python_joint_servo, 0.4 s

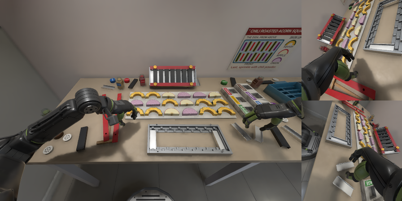R joints 53 89 -56 85 124 -77 -75, 380 -479 79, -3 -1 -100, 41 91 -2, 41, tips 15 18 124, 23 75 125, 6 75 125, -10 40 66, -21 39 59. L joints 50 45 -47 127 60 -79 21, 415 106 83, 1 -2 -100, -71 70 -2, 42, tips 15 -19 124, 24 -75 125, 7 -76 125, -10 -39 65, -22 -39 58. Torso joints 421. Base. Head 0 44. Camera 104 -2 514, 72 0 -70, 0 -100 0
right.servo_j([0.924, 1.550, -0.979, 1.480, 2.170, -1.342, -1.303])
right.gripper.move(0.041)
right.move_thumb(0.015, 0.018, 0.124)
right.move_index(0.023, 0.075, 0.125)
right.move_middle(0.006, 0.075, 0.125)
right.move_ring(-0.010, 0.040, 0.066)
right.move_little(-0.021, 0.039, 0.059)
left.servo_j([0.866, 0.794, -0.820, 2.214, 1.046, -1.378, 0.370])
left.gripper.move(0.042)
left.move_thumb(0.015, -0.019, 0.124)
left.move_index(0.024, -0.075, 0.125)
left.move_middle(0.007, -0.076, 0.125)
left.move_ring(-0.010, -0.039, 0.065)
left.move_little(-0.022, -0.039, 0.058)
torso.move(0.421)
base.move(0.000, 0.000, 0.000)
head.move(-0.001, 0.767)

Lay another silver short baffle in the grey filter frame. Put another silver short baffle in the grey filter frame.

right.servo_j([0.889, 1.527, -0.986, 1.261, 2.195, -1.315, -1.370])
right.move_index(0.023, 0.074, 0.125)
right.move_middle(0.006, 0.074, 0.125)
left.servo_j([0.814, 0.913, -0.746, 2.207, 0.856, -1.475, 0.715])
left.move_thumb(0.014, -0.019, 0.124)
left.move_ring(-0.010, -0.040, 0.065)
left.move_little(-0.022, -0.039, 0.059)
